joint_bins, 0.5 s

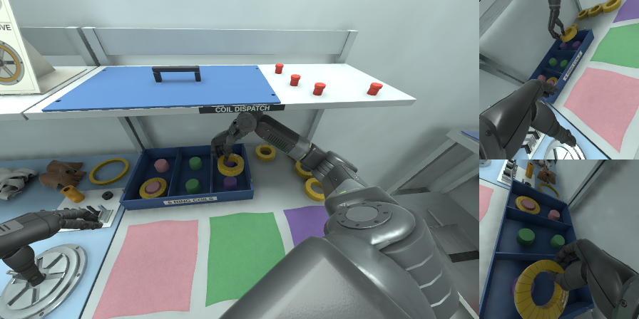R joints 41 52 -30 105 65 -76 2, 492 -271 129, -5 1 -100, 86 51 -4, 15, tips 17 32 124, 24 64 125, 5 60 126, -13 54 122, -28 57 109. L joints 104 70 -99 128 95 -52 -1, 370 183 204, 0 0 -100, -53 85 0, 96, tips 15 12 123, 21 -106 124, 4 -106 125, -13 -107 122, -28 -104 102. Torso joints 298. Base. Head -35 44. Camera 77 -48 591, 56 -42 -71, -58 -82 2

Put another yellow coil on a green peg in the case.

158 78 101 103 99 115 148 0 129 129 128 129 129 129 128 128 127 129 124 126 128 128 128 128 128 128 128 128 128 128 255 128 128 128 128 128 128 128 128 128 128 128 128 128 128 128 128 128 128 128 128 128
